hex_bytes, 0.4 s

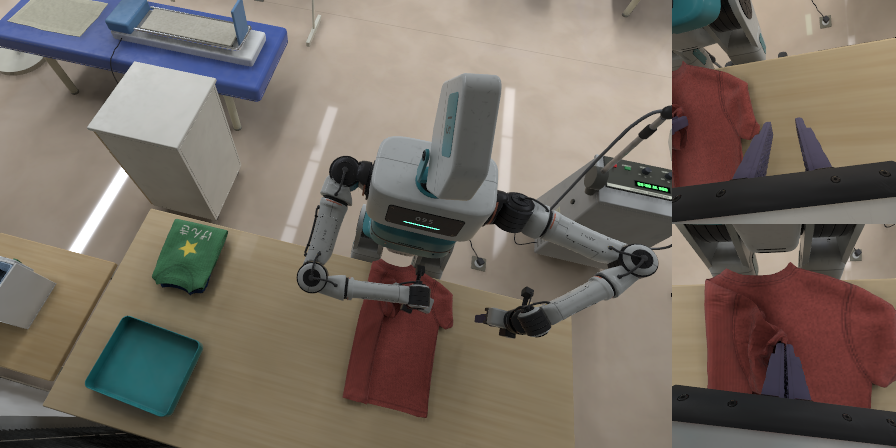R 261 1291 370, 2 97 24, 92 8 -39, 2. L 506 1221 284, -8 97 23, 97 14 -21, 37. Base. Camera 2100, 2 89 46, 100 -2 0

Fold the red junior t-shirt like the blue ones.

8008148008127EA806E64800800800800800800B66800800800
